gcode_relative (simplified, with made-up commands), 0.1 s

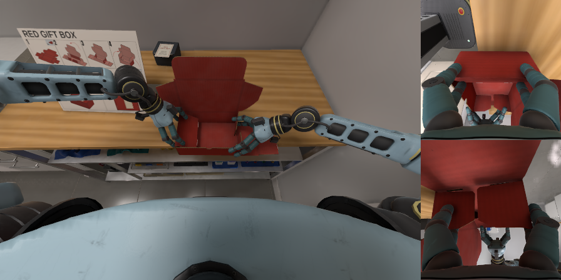R 365 -97 899, 10 76 -64, -99 17 4, 112, tips 18 -70 129, 19 69 129, -19 69 129, -19 -69 129. L 384 112 914, -1 -34 -94, 100 -2 -1, 97, tips 19 56 131, 19 -57 131, -19 -54 131, -19 56 131. Base. Head 0 63. Camera 111 -1 1359, 46 0 -89, -1 -100 0

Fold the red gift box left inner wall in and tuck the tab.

T1 G91 G1 X-0.1 Y-0.5 Z0.0
T2 G91 G1 X1.4 Y0.0 Z-4.8 A3.8 B-0.2 C0.2 S95.8
